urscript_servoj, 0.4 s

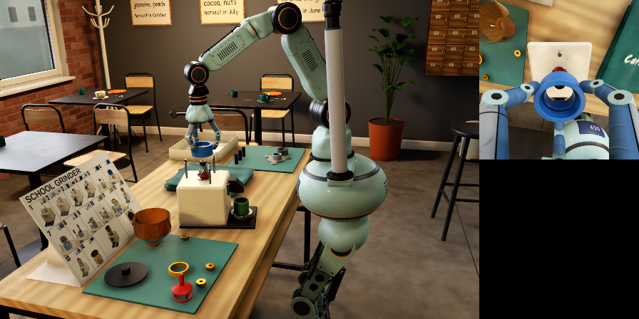R joints -33 18 102 -3 57 141, 399 254 282, -1 0 -100, -29 -96 0, 68, tips 0 -41 146, 37 22 146, -37 22 146. Torso joints 313. Base. Camera -187 1616 738, 29 -90 -33, -95 -30 -3
servoj([-0.5697, 0.3113, 1.7791, -0.0484, 0.9872, 2.4621])
rq_move(133)
set_thumb([0.000, -0.041, 0.146])
set_index([0.037, 0.022, 0.146])
set_middle([-0.037, 0.022, 0.146])
set_torso([0.313])
set_base([0.000, 0.000, 0.0000])

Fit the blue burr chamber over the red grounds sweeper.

servoj([-0.5665, 0.3377, 1.8055, -0.0491, 0.9331, 2.4614])
rq_move(159)
set_thumb([0.000, -0.015, 0.138])
set_index([0.003, 0.003, 0.132])
set_middle([-0.003, 0.002, 0.132])
